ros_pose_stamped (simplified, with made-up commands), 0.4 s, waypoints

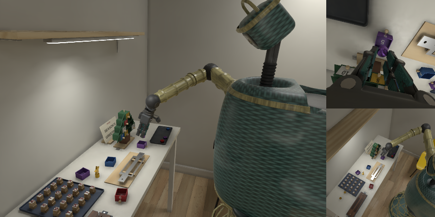R 688 -261 100, 31 3 -95, -10 100 0, 25. Base. Camera 106 846 722, 35 -87 -34, -92 -38 3
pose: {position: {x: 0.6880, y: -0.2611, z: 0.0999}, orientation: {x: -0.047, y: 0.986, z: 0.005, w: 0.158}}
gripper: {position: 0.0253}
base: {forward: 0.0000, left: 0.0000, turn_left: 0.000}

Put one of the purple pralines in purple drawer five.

pose: {position: {x: 0.6943, y: -0.2612, z: 0.0837}, orientation: {x: -0.043, y: 0.986, z: 0.005, w: 0.158}}
gripper: {position: 0.0229}
